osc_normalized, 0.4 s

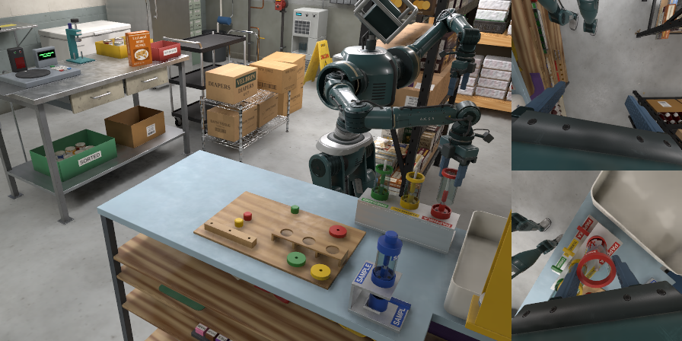R 545 -285 236, 0 -1 -100, 91 -42 0, 56. L 304 246 351, 0 0 -100, -1 100 0, 110. Base. Camera 963 -1516 861, -64 61 -47, 69 73 1

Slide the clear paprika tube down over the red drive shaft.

[0.001, -0.002, -0.059, 0.000, 0.000, 0.000, 0.03, 0.000, 0.000, 0.000, 0.000, 0.000, 0.000, -1.00, 0.000, 0.000, 0.000]
